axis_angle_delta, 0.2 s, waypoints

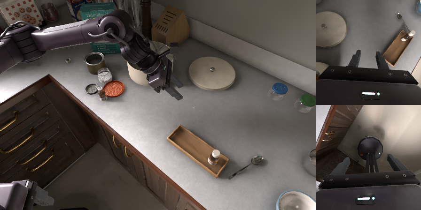R 307 14 272, 0 0 -100, 0 -100 0, 110. L 588 433 122, 62 -11 -78, -17 -99 1, 44. Camera 498 -17 645, 3 60 -80, 100 -6 -1

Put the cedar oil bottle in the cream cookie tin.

right position: 0.0 0.0 0.0
left position: 2.0 -4.9 0.0; rotation: -0.99 -0.08 0.07 0.1
